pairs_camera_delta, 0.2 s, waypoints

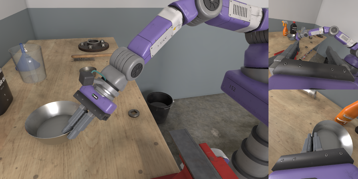R -159 106 425, -63 77 -8, -77 -59 24, 9. L 310 -13 179, -69 -34 64, 72 -46 52, 94. Camera 389, 3 -85 -53

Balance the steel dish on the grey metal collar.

R: position x=+6 y=-4 z=+2 grip=-9 | L: position x=+0 y=+0 z=+0
